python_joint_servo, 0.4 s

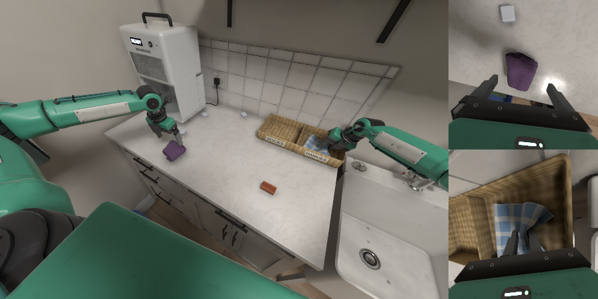R joints 83 32 -97 58 -79 52 32, 822 -233 30, 32 32 -89, -12 -92 -37, 22. L joints 102 79 -107 112 87 -78 30, 514 454 108, 11 -2 -99, -6 -100 1, 108. Torso joints 698. Base. Head 22 46. Camera 130 31 575, 64 26 -72, 37 -93 0
right.servo_j([1.444, 0.552, -1.687, 1.005, -1.379, 0.913, 0.557])
right.gripper.move(0.022)
left.servo_j([1.777, 1.376, -1.872, 1.952, 1.521, -1.358, 0.517])
left.gripper.move(0.108)
torso.move(0.698)
base.move(0.000, 0.000, 0.000)
head.move(0.384, 0.803)

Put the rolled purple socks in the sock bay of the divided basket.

right.servo_j([1.455, 0.553, -1.701, 1.010, -1.395, 0.925, 0.580])
head.move(0.382, 0.803)
